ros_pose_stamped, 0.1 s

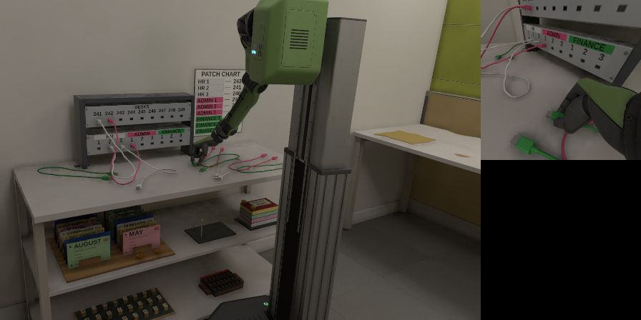R 146 -582 767, 32 31 -89, 69 -73 0, 2, tips 15 35 124, 16 59 125, 6 44 69, -10 41 61. Base. Camera 612 1155 1352, -35 -89 -30, -94 34 7
pose: {position: {x: 0.1465, y: -0.5817, z: 0.7673}, orientation: {x: -0.904, y: -0.360, z: -0.213, w: 0.085}}
gripper: {position: 0.0016}
thumb: {thumb_x: 0.0151, thumb_y: 0.0347, thumb_z: 0.1240}
index: {index_x: 0.0159, index_y: 0.0588, index_z: 0.1255}
middle: {middle_x: 0.0062, middle_y: 0.0438, middle_z: 0.0695}
ring: {ring_x: -0.0099, ring_y: 0.0408, ring_z: 0.0606}
base: {forward: 0.0000, left: 0.0000, turn_left: 0.000}

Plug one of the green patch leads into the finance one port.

pose: {position: {x: 0.1369, y: -0.5946, z: 0.7862}, orientation: {x: -0.902, y: -0.361, z: -0.215, w: 0.100}}
gripper: {position: 0.0000}
thumb: {thumb_x: 0.0193, thumb_y: 0.0691, thumb_z: 0.1061}
index: {index_x: 0.0227, index_y: 0.0243, index_z: 0.1064}
middle: {middle_x: 0.0062, middle_y: 0.0438, middle_z: 0.0675}
ring: {ring_x: -0.0099, ring_y: 0.0408, ring_z: 0.0585}
base: {forward: -0.0001, left: 0.0000, turn_left: 0.001}
